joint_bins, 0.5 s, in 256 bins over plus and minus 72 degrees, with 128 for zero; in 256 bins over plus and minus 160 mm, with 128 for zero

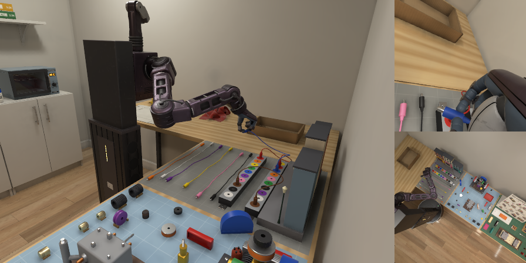R joints -59 35 79 116 69 -69 1, 161 -555 137, 1 -1 -100, 85 -53 1, 2, tips 14 28 90, 16 47 92, 6 37 53, -9 36 47, -18 35 43. Torso joints 663. Base. Camera -732 -964 490, 75 56 -35, 61 -79 3

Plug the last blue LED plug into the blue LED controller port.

126 132 137 127 110 126 108 0 128 128 128 128 128 128 128 128 128 128 128 128 128 128 128 128 128 128 128
